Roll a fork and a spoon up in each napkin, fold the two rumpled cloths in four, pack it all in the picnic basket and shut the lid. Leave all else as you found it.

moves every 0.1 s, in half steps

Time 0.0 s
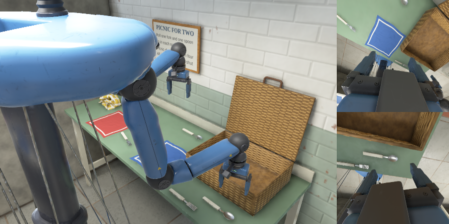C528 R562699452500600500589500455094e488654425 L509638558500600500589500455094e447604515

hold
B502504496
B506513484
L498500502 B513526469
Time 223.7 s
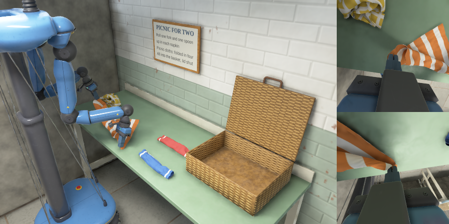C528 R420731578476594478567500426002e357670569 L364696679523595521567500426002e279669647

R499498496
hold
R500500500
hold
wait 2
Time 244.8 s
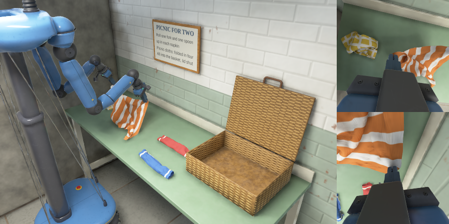C528 R456690656527592527538464585002e386667589 L396673697538586535567500426002e312669657

R540430490518518490500 L552462530507500491500
R537430493518516490500 L550456530507500491500
R536428499518514490500 L547452527509500491500
R536428505517512492500 L543448524509500491500
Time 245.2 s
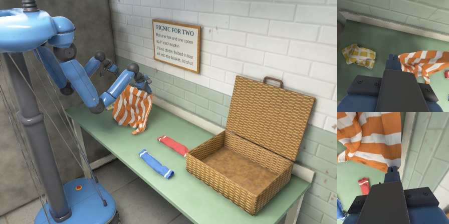C528 R463676654537586534544451575002e390666590 L406665703543581539567500426002e323666661

R533428509517510492500 L541444524507500491500
R531426511515510492500 L541442524507500491500
R531426511515510492500 L541442522509500491500
R533426511517510492500 L541442522509500491500
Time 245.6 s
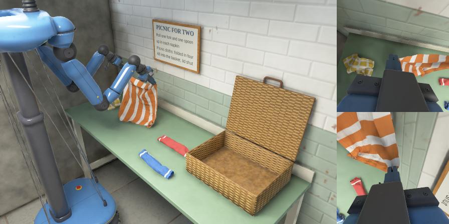C528 R472658657546578542547439563002e397663594 L417651709548575545568501426002e333662664

R533426511517508494500 L541442522508502489500
R533426511517508494500 L539442524508502489500
R531426511517510492500 L539442522509500491500
R527434510515510492500 L536448519507500493500
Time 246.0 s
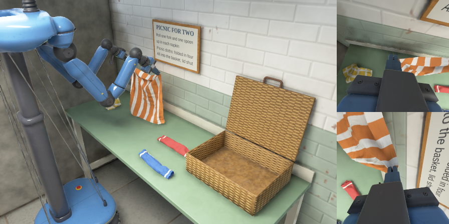C528 R479641659552570549548429551002e405659599 L426638714554568549567500426002e342656668

R523444507511508494500 L530456517505500493500
R518458505509504495500 L521468511505500495500
R510474501507502497500 L511480506505500497500
R504488501 L504490503
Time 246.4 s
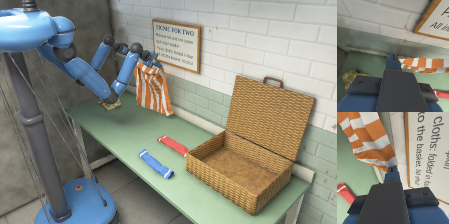C528 R483632660557565551547424544002e409656601 L431631717556564552567500426002e347653669

L500496500
hold
hold
hold
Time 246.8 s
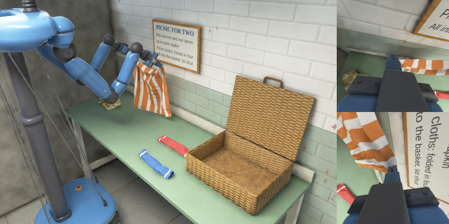C528 R483631661557564551547423544002e409656601 L431631717557564552567500426002e348653670

hold
hold
hold
hold
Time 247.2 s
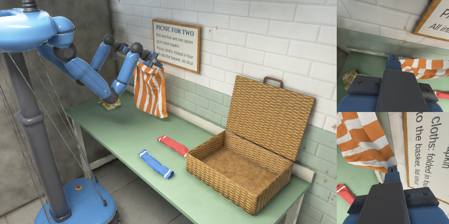C528 R483632661557564551547424544002e409656601 L431631717557564552567501426002e348653670

hold
hold
hold
hold
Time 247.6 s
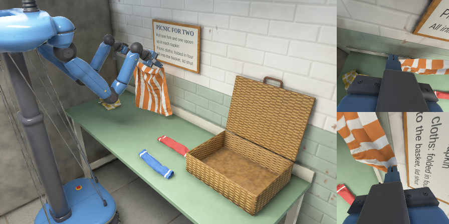C528 R483632661557564551547424544002e409656601 L431631717557564552567500426002e348653670

hold
hold
hold
hold
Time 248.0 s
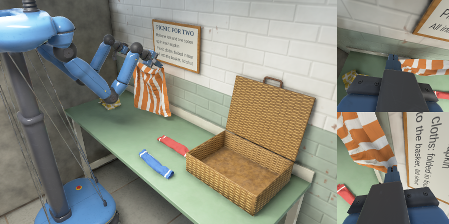C528 R483632661557564551547424544002e409656601 L431631717557564552567501426002e348653670

hold
hold
hold
hold
